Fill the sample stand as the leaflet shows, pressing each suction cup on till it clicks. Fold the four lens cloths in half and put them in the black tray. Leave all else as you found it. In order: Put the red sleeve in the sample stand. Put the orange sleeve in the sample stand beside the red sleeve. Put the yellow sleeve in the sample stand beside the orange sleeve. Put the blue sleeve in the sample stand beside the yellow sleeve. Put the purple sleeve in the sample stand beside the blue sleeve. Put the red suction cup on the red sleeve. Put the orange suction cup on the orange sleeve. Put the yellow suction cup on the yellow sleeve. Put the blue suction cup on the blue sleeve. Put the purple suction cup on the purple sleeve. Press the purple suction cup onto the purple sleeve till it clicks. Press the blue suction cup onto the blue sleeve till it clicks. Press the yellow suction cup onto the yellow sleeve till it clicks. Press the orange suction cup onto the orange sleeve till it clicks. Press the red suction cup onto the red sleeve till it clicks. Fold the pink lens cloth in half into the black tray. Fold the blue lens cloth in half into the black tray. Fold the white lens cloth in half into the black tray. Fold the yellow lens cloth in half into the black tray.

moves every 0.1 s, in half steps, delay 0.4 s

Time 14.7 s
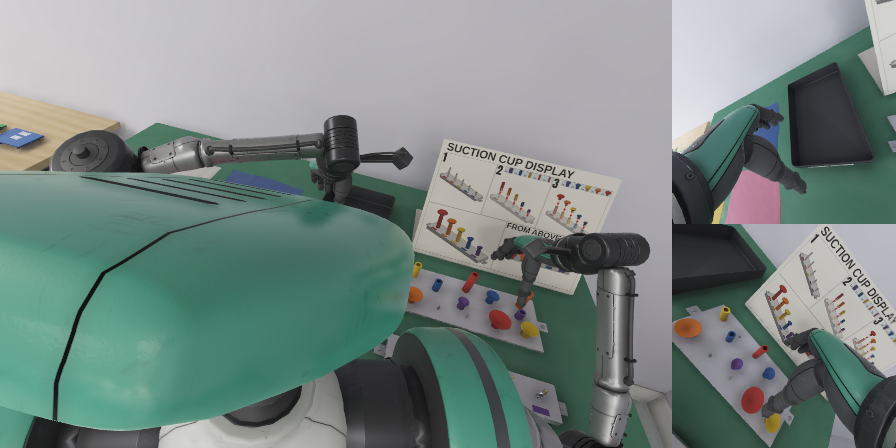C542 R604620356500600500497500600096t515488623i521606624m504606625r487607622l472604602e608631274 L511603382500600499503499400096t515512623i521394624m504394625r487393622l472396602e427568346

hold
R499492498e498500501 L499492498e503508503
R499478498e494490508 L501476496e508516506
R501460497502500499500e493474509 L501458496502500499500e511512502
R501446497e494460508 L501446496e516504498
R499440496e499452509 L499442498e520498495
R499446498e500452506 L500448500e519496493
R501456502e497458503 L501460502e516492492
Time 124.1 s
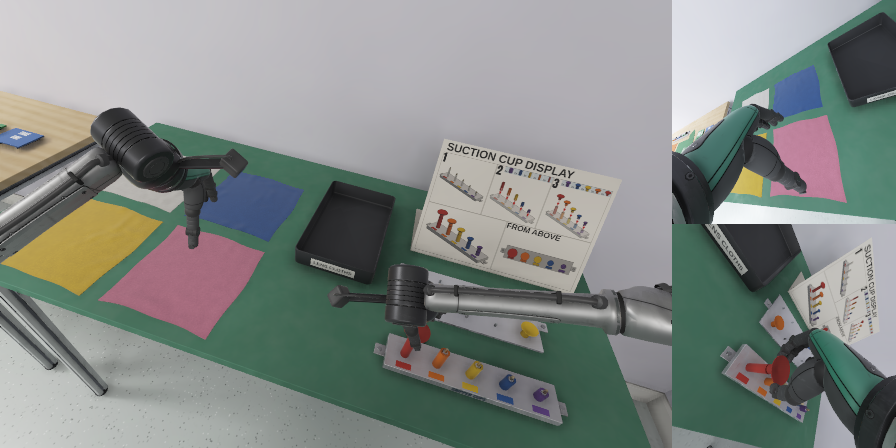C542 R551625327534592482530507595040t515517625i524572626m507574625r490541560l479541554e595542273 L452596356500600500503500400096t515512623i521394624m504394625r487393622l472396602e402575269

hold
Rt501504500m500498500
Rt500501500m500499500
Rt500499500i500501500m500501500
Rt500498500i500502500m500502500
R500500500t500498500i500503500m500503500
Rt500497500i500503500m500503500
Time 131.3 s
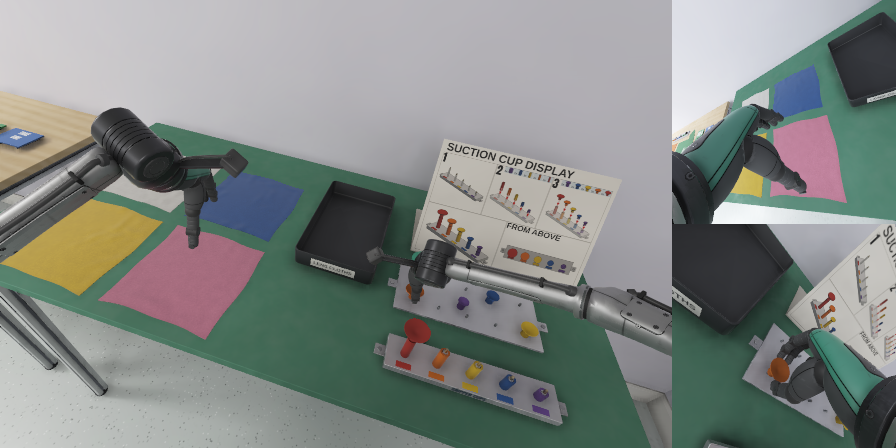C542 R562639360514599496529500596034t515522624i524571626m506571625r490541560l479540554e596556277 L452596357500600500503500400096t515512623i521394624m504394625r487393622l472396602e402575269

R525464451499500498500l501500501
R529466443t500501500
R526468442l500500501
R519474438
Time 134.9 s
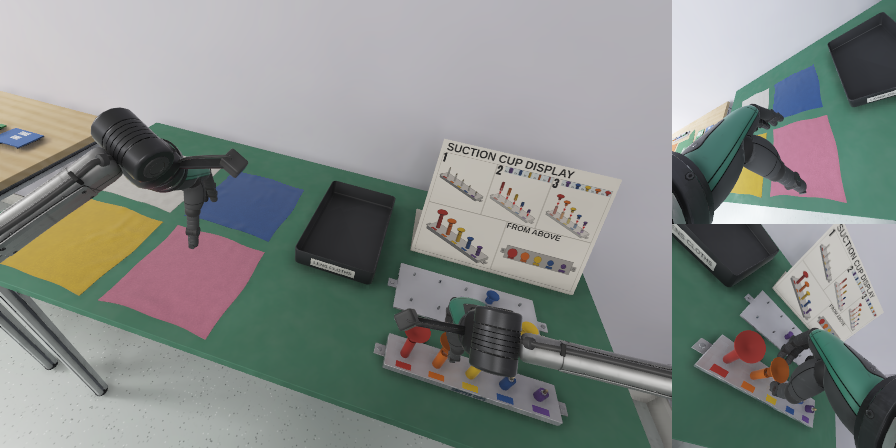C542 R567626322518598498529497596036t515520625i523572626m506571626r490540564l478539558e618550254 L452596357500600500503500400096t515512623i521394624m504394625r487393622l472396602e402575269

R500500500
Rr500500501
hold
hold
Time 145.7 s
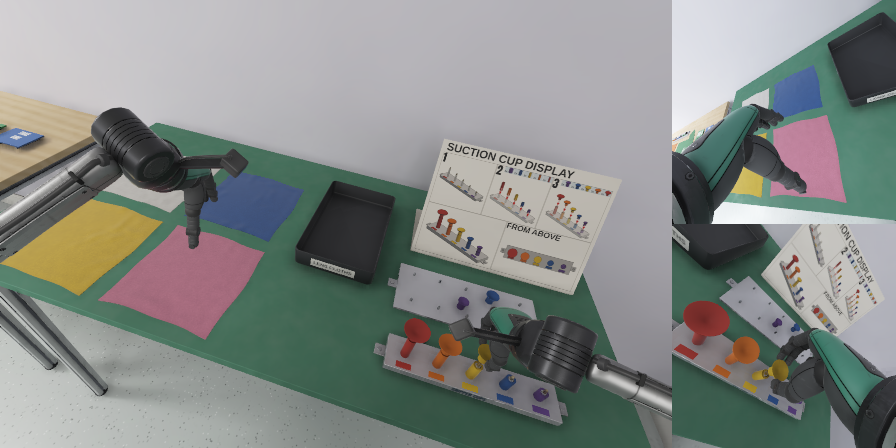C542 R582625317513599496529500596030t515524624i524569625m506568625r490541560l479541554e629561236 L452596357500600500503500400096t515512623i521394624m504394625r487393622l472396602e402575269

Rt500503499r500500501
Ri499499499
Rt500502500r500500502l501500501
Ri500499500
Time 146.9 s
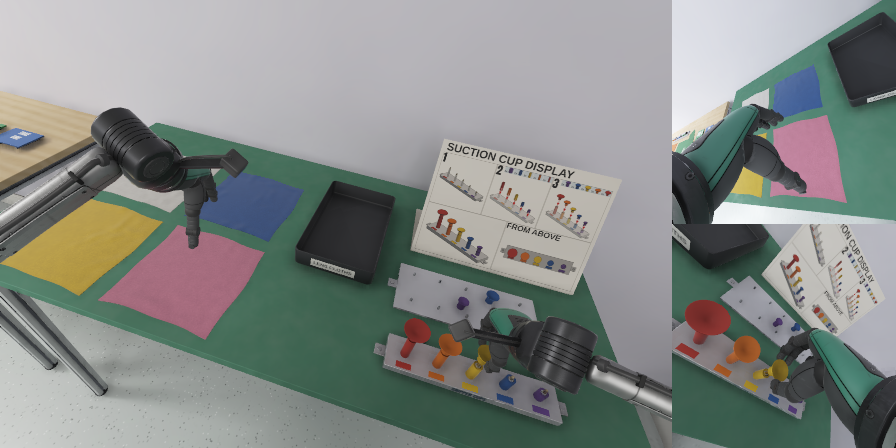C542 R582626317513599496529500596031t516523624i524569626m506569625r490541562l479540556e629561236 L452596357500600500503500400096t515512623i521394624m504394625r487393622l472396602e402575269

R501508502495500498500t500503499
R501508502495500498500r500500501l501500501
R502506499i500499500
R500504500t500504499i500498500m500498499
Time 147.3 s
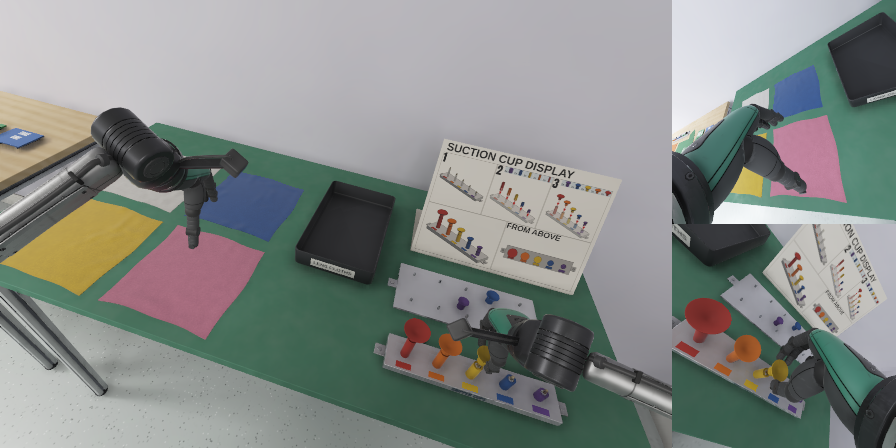C542 R582626317514599494529502596031t516523625i524569626m506569625r490541563l478540557e629560237 L452596357500600500503500400096t515512623i521394624m504394625r487393622l472396602e402575269

R500506500t500507499i500496500m500497499r500500499l500500499
R500506500t500508499m500496499r500500497l500500498
Rl500500498
R499502498t501506499i499497499m500497499r500500497l501501498
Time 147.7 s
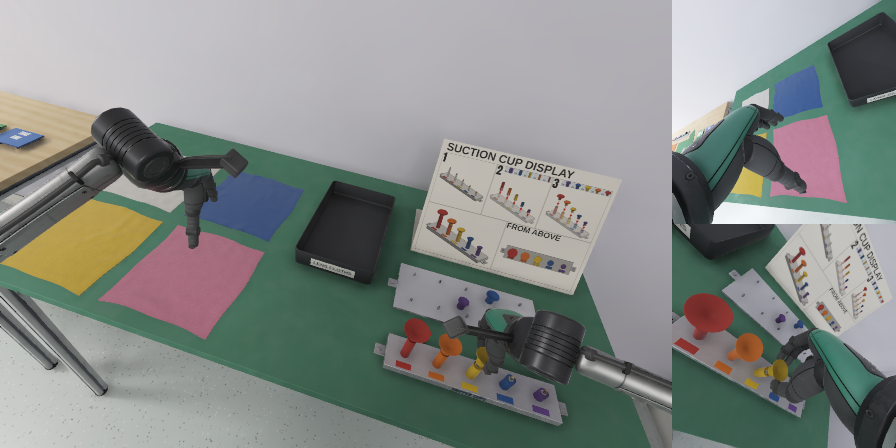C542 R582628317515598491529504595031t516523624i524569625m506569625r490541564l479540558e628559239 L452596357500600500503500400096t515512623i521394624m504394625r487393622l472396602e402575269

Rt501504499i499498499m500498499
Rr500501500
R502500499t500503500i500499500r500500501l500499501
Rt500504500i500498500
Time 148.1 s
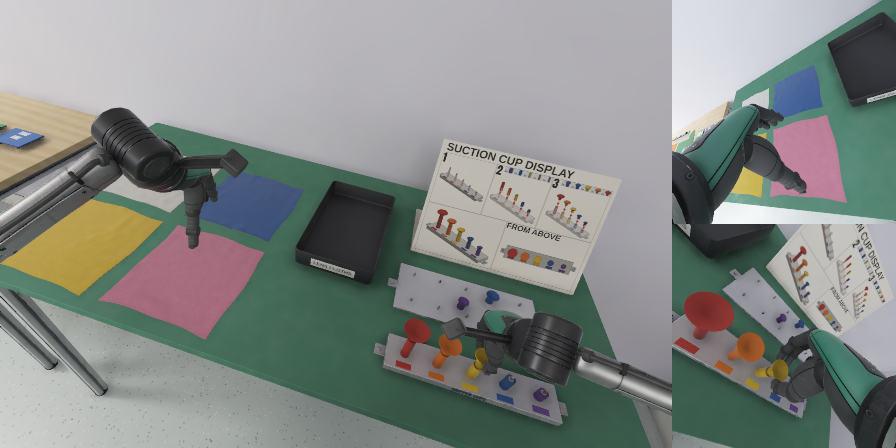C542 R582629317515598491529504596030t515524625i524569626m506569625r490541561l478540556e627559240 L452596357500600500503500400096t515512623i521394624m504394625r487393622l472396602e402575269

Rt500506499i500497500
Ri500498500
Rt500504499
hold
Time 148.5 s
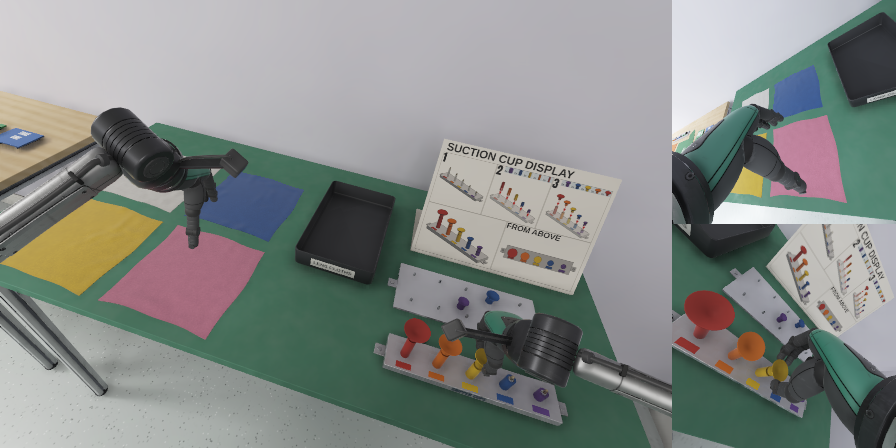C542 R582629317515598491529504595031t516523625i524569625m506569625r490541561l479540555e628559240 L452596357500600500503500400096t515512623i521394624m504394625r487393622l472396602e402575269

Rt500503500m500498500r500500501
Ri500499499m500499500l500500501
Rt500503500r500500502
Rl501500501
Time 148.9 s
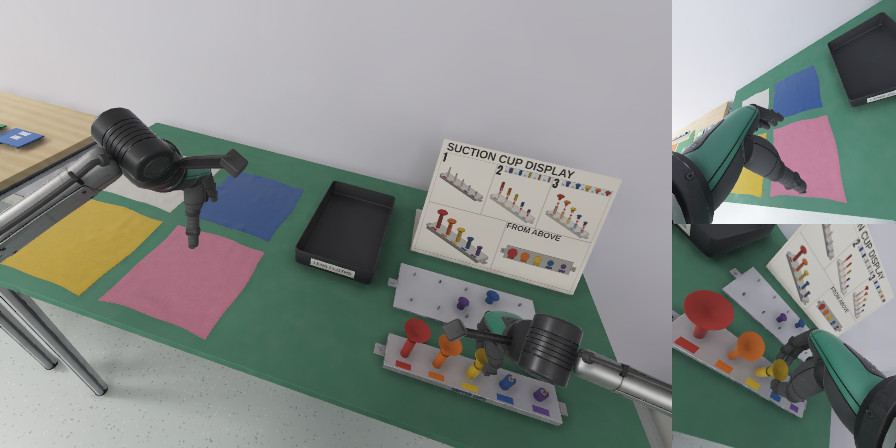C542 R582629317515598491529504595031t516523625i524569626m506569625r490541561l479539556e628559240 L452596357500600500503500400096t515512623i521394624m504394625r487393622l472396602e402575269

R500502500t500502499l501500501
Rr500500501
R500502500l500500501
R500502500t500505499m500498499
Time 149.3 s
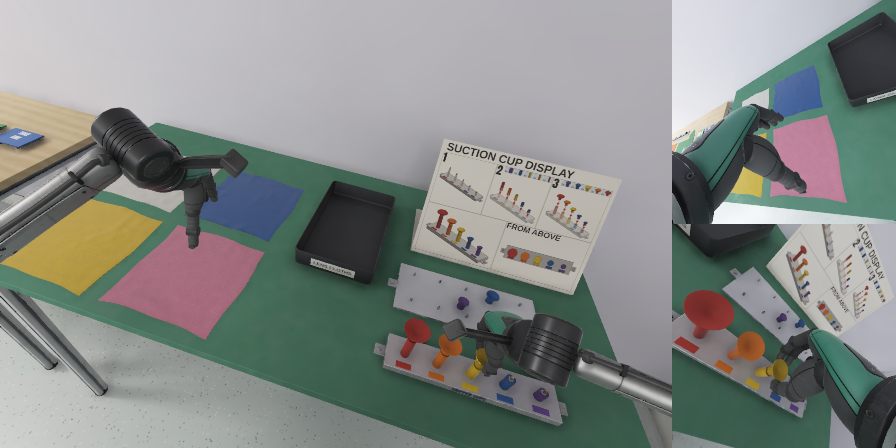C542 R582629317515598491529504595031t516523625i524569625m506569625r490541563l478539557e628559240 L452596357500600500503500400096t515512623i521394624m504394625r487393622l472396602e402575269

Rt500508499i499497500m500496499r500500499l500500499
Rt500509499i499496500r500500497l501500498
Rl501501498
Rt500506499i500497499r500500497l501501498
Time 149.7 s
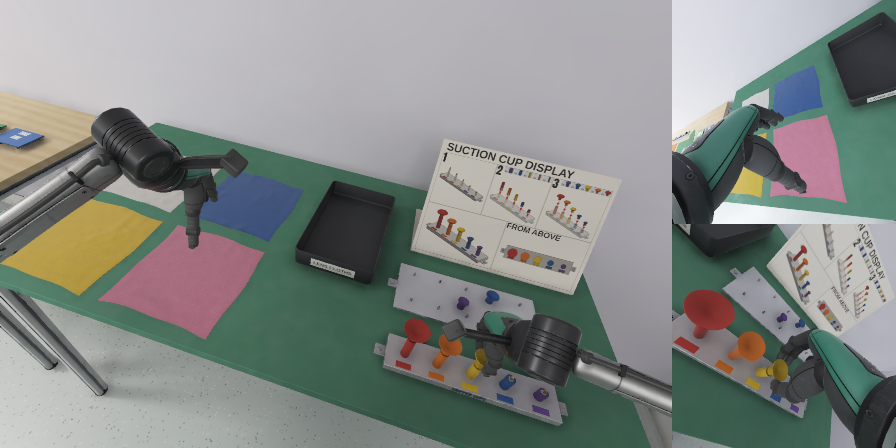C542 R582629317515598491529504595031t516523624i524569625m506569625r490541564l479539558e628559240 L452596357500600500503500400096t515512623i521394624m504394625r487393622l472396602e402575269

Rt500503499i500499499m500498499r500500499l500500499
Rt500500499i500501500m500500499r500500502l500499501
Rt500499500m500501500r500500502
Rt500499500i500502500m500502500
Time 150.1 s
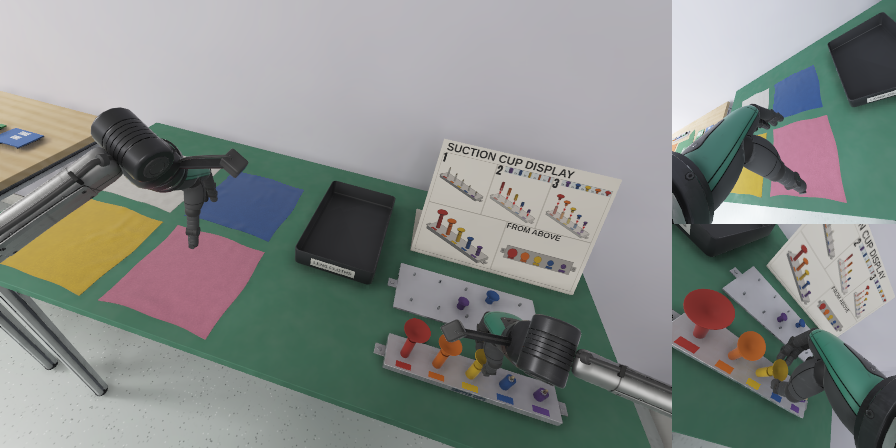C542 R582630317515598491529504595030t515524625i524568626m506569625r490541561l479540556e627559240 L452596357500600500503500400096t515512623i521394624m504394625r487393622l472396602e402575269

Rt500498500i500502500m500503500
Rt500497500i500503500m500503500
Rt500495500i500506500m500505500r500500501l500500501
Rr500500502l500500502
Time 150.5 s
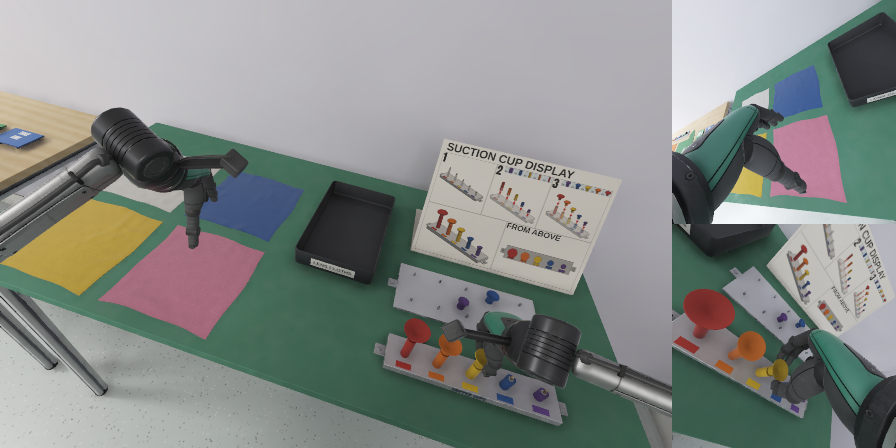C542 R582630317515598491529504595033t515522624i524569626m506570625r490541562l479539556e627559240 L452596357500600500503500400096t515512623i521394624m504394625r487393622l472396602e402575269

Rt500498500
Rr500500502l500500502
hold
hold
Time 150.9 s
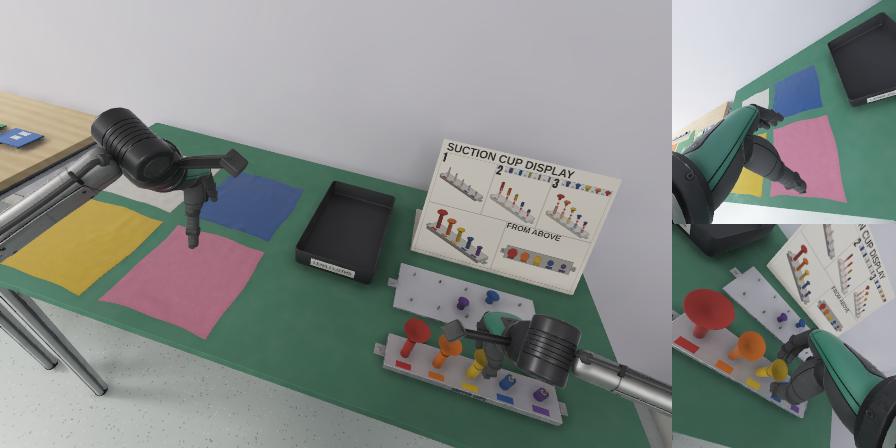C542 R582630317515598491529504595041t515518624i524574625m506574625r490540563l479539557e627559240 L452596357500600500503500400096t515512623i521394624m504394625r487393622l472396602e402575269

R500496500r500500501
R500490500
R500480500
R501474504t500503500i500497500m500498500
R511474519t500504500i500498500m500499500r500500499
R524478538503498501500t500502500i500498500m500499500r499500500
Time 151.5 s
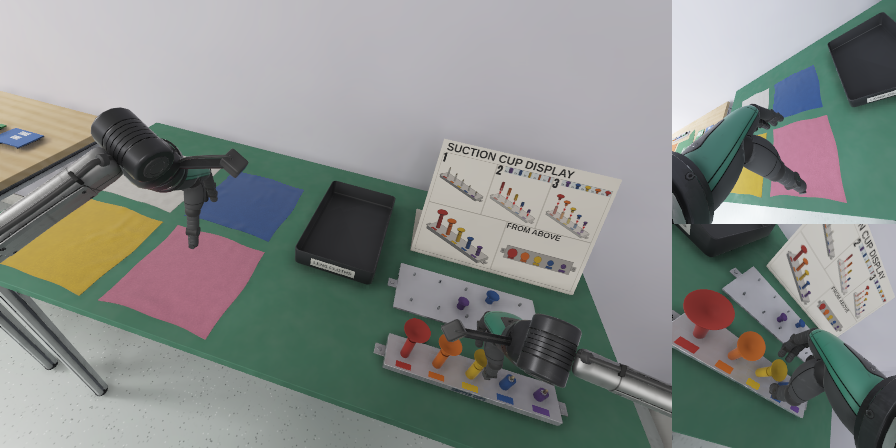C542 R582629317515598491529504595044t515517624i524576625m506576625r490540566l478539559e627559240 L452596357500600500503500400096t515512623i521394624m504394625r487393622l472396602e402575269

R536488559503498503500t500503500i500498500m500499500e498500507
R544496571503500503500t500499500i500499500
R547510574503500503500t500499500
R546514577505500502500t500499500i500501500r501500500
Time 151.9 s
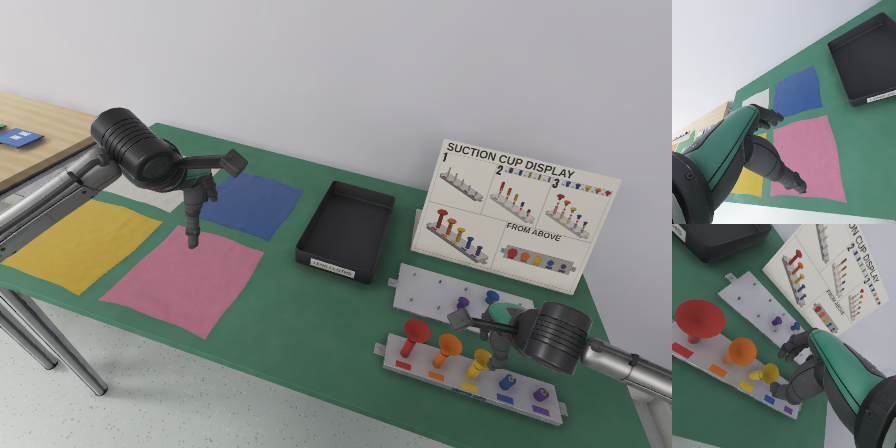C542 R584625320515598491529504596040t515520624i524574625m506575625r490540566l478539559e627558239 L452596356500600500503500400096t515512623i521394624m504394625r487393622l472396602e402575269

R546522577503500503500
R546524577503500503500
R546526577505500502500
R546526575505500502500
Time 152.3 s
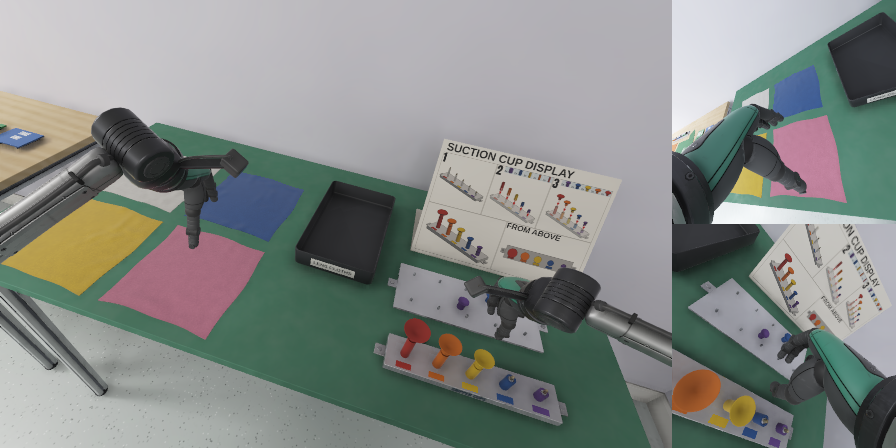C542 R593625334513599493529503596039t515520624i524573625m506574625r490540566l478539560e626557243 L452596357500600500503500400096t515512623i521394624m504394625r487393622l472396602e402575269

R540526566
R535526558503500503500e470498540
R527528541e471494533
R518528526e476498529
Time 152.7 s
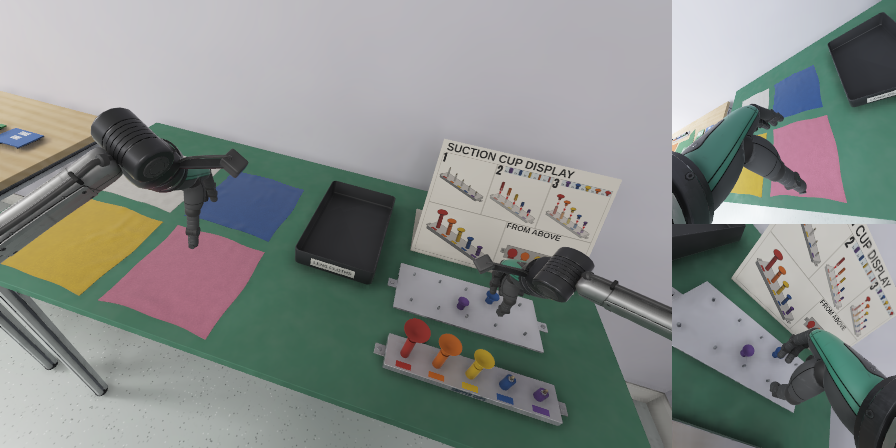C542 R602630350511599495529502596039t515520624i524574625m506574625r490540566l478539560e621555252 L452596357500600500503500400096t515512623i521394624m504394625r487393622l472396602e402575269

R509522514e484498516
R505514507e491502512
hold
hold
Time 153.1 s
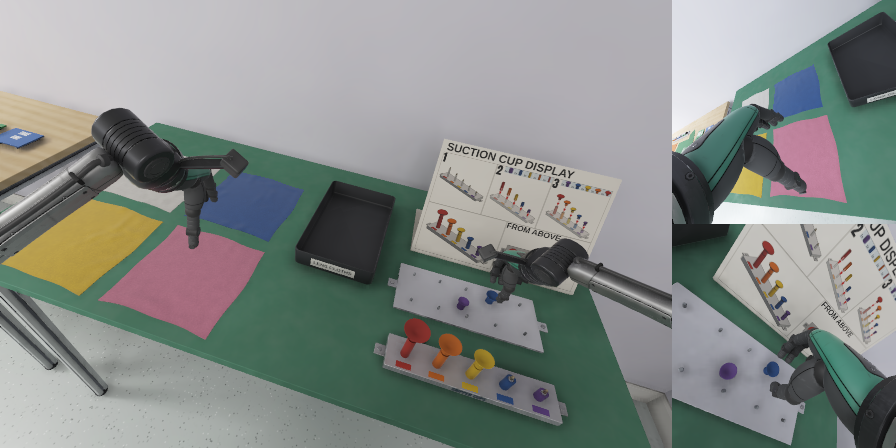C542 R609635361509600496528501596039t515520624i524574625m506574625r490540566l478539560e615555261 L452596357500600500503500400096t515512623i521394624m504394625r487393622l472396602e402576269

hold
hold
hold
hold
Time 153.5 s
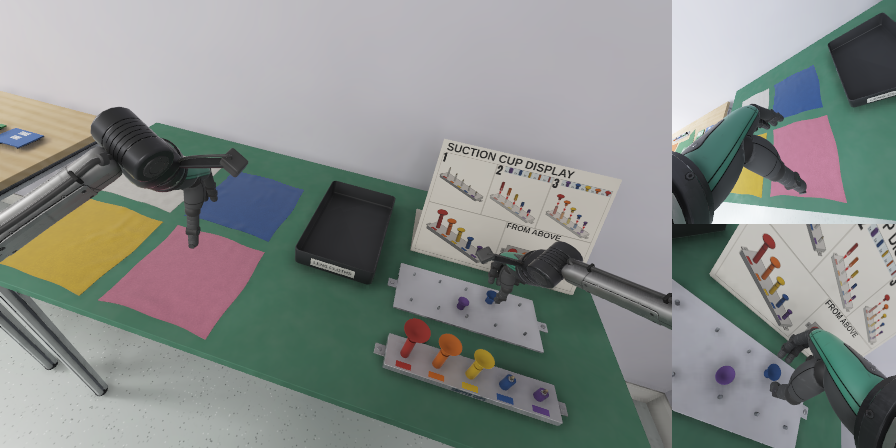C542 R610638362509600497528501596039t515520624i524574625m506574625r490540566l478539560e613555264 L452596357500600500503500400096t515512623i521394624m504394625r487393622l472396602e402575269

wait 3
R502504499
R503510501502502499500
R503518501
R502522499
R502522499
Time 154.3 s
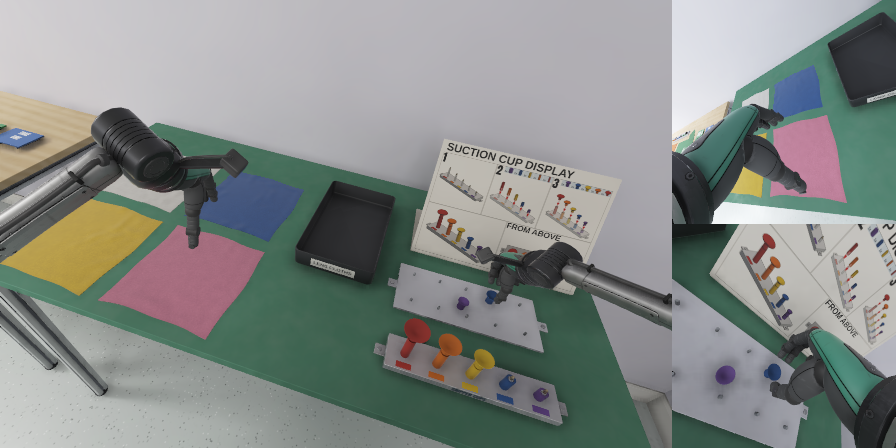C542 R610638362509600497528500596039t515520624i524574625m506574625r490540566l478539560e613555264 L452596357500600500503500400096t515512623i521394624m504394625r487393622l472396602e402575269

R500514500
R500506500
hold
hold
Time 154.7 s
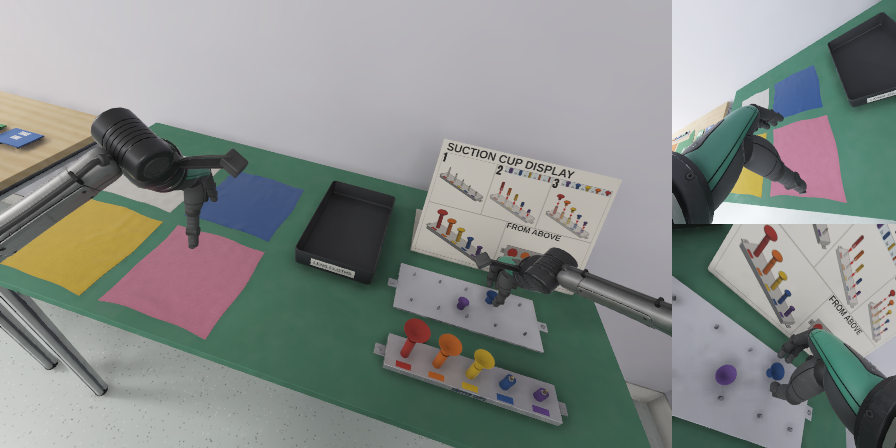C542 R610642362510600497529500596039t515520624i524574625m506574625r490540566l478539560e612556264 L452596357500600500503500400096t515512623i521394624m504394625r487393622l472396602e402575269

hold
Rt500505500i500495500m500496500
hold
Rt500505500i500495500m500496500
Rt500504500i500496500m500496500
Rt500501500i500499500m501500500
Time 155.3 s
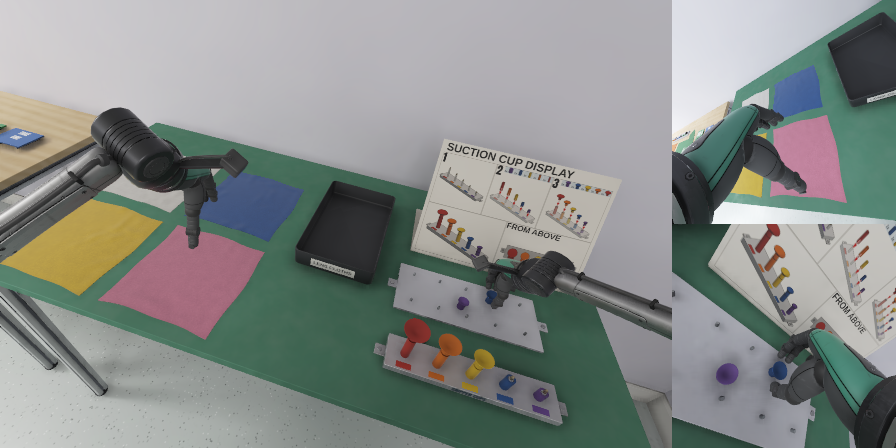C542 R610643363510600497529500596039t515520624i524574625m506574625r490540566l478539560e612557265 L452596357500600500503500400096t515512623i521394624m504394625r487393622l472396602e402575269

Rt500506499i499497500m500498500r500500498l501500498
Rt500507498i499496499m500497499r500500497
Rl501500497
Rt501504499i500496499r500500497
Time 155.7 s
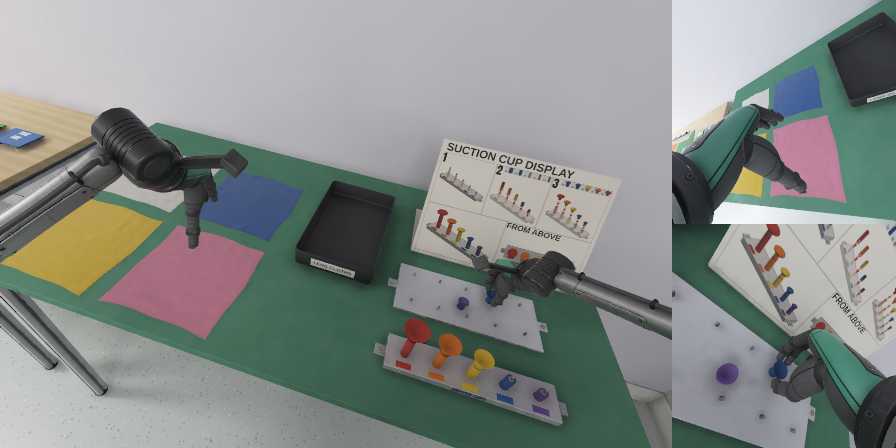C542 R610643363510600497529500596028t515525624i524568625m506569625r490540566l478539560e612557265 L452596357500600500503500400096t515512623i521394624m504394625r487393622l472396602e402575269

Rl500500498
Rr499500497l500500498
Rl500501498
Rt500505499r500501498l500501498
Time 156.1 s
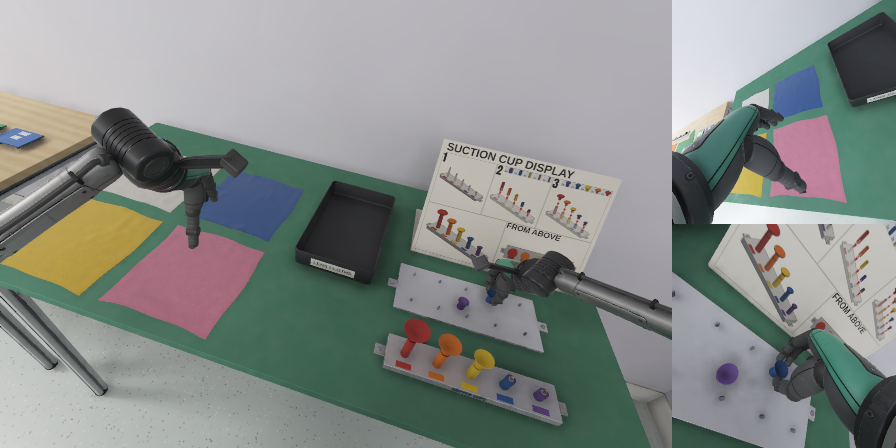C542 R610643363510600497529500596023t515528624i523567625m506567624r491540563l479539557e612557265 L452596357500600500503500400096t515512623i521394624m504394625r487393622l472396602e402575269

R500496500r500501498
R500492500i499496499l500501499
R500486500r500501499l500501499
R499480498r500501499
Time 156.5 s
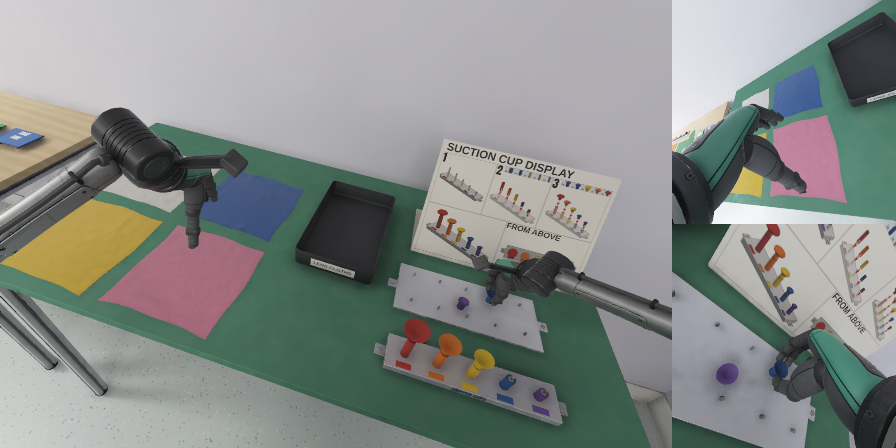C542 R610643363510600497529500596023t515528624i524566625m506566624r490540560l479540554e612557265 L452596357500600500503500400096t515512623i521394624m504394625r487393622l472396602e402575269

R499470498t501504499
R499462498
R497460492
R495462480
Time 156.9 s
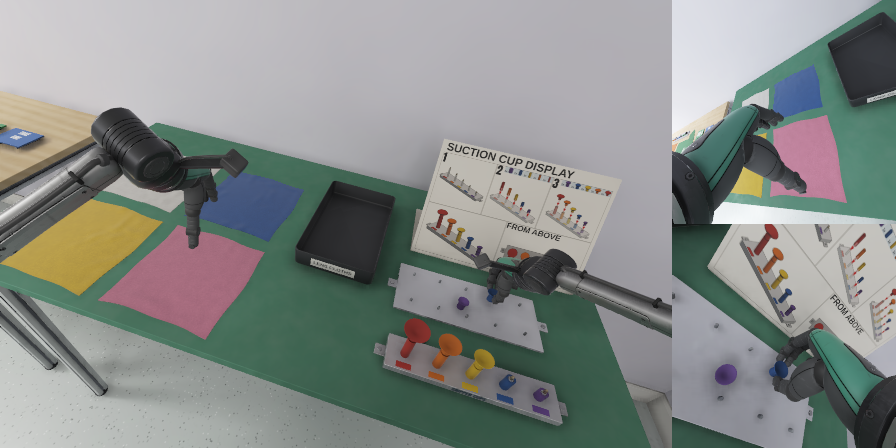C542 R610641363510600497529500596022t515529624i523566625m506566624r490542558l478541553e612557265 L452596357500600500503500400096t515512623i521394624m504394625r487393622l472396602e402575269

R491470463499500498500
R487478445
R483484434
R481486428
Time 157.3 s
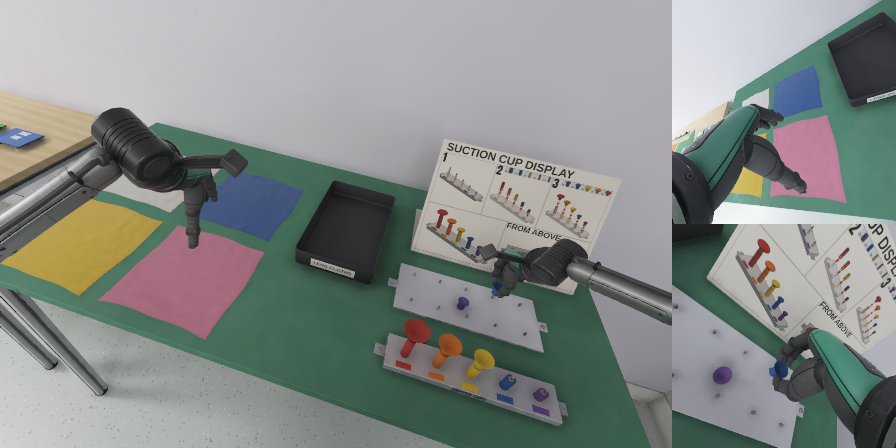C542 R610634361510600498529499596022t515529623i523566625m506566624r490542558l478541553e613554262 L452596357500600500503500400096t515512623i521394624m504394625r487393622l472396602e402575269

R481488428
R481490428
R483492428
R483494428
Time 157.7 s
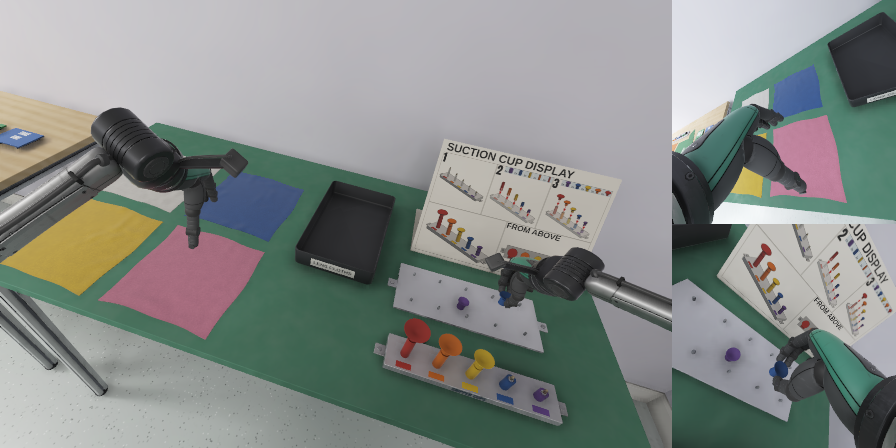C542 R607630350510599498529499596022t515529623i523566625m506566624r490542558l478541553e619551253 L452596357500600500503500400096t515512623i521394624m504394625r487393622l472396602e402575269

R483496428497500499500
R483496428
R482496432
R484500438
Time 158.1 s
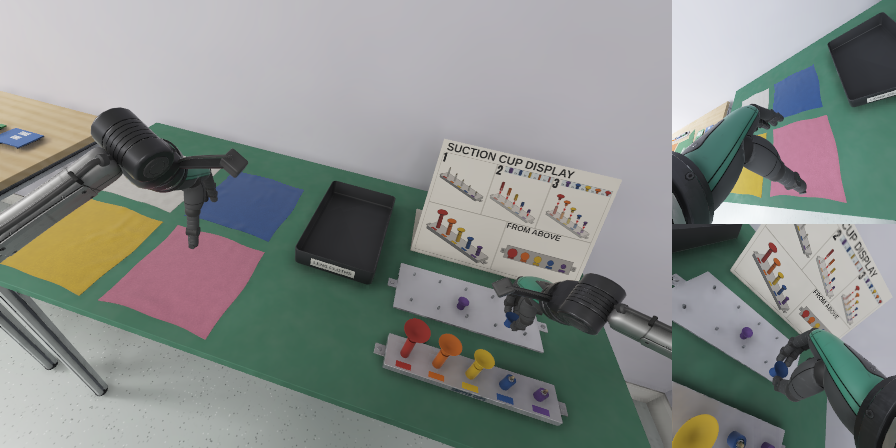C542 R603628335510599498529499596022t515529623i523566625m506566624r490542558l478541553e627555240 L452596357500600500503500400096t515512623i521394624m504394625r487393622l472396602e402575269

R488504447
R490508459
R494508470499500498500m500499500
R495506480
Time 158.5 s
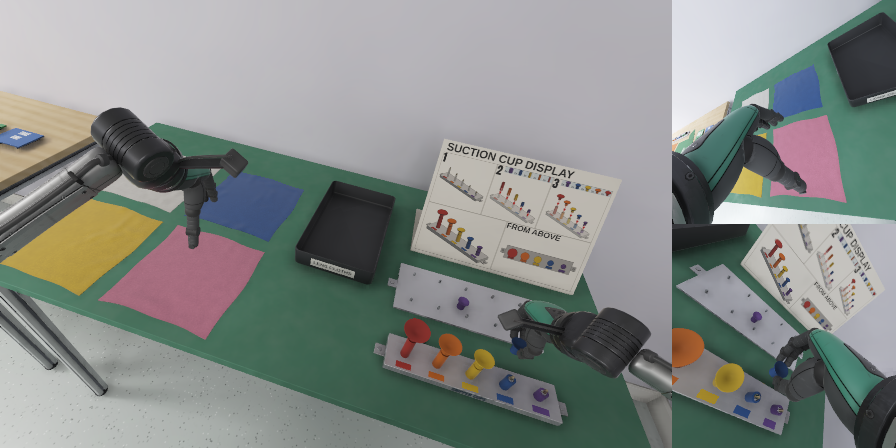C542 R599627321510599497529500596021t515529623i523565625m506566624r490542558l478541553e632569227 L452596357500600500503500400096t515512623i521394624m504394625r487393622l472396602e402575269

R499504490
R499502496
hold
Rm500499500
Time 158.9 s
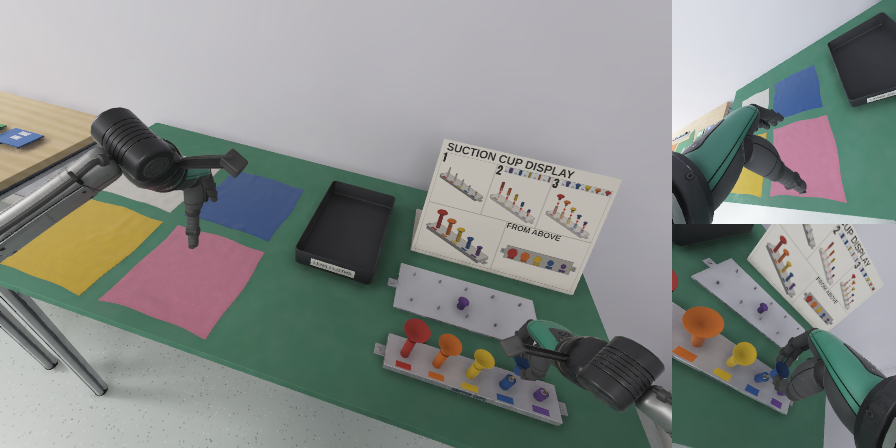C542 R597628313511599497529499596020t515530623i523564625m506565624r490542558l478541553e632583219 L452596357500600500503500400096t515512623i521394624m504394625r487393622l472396602e402575269

hold
hold
hold
hold
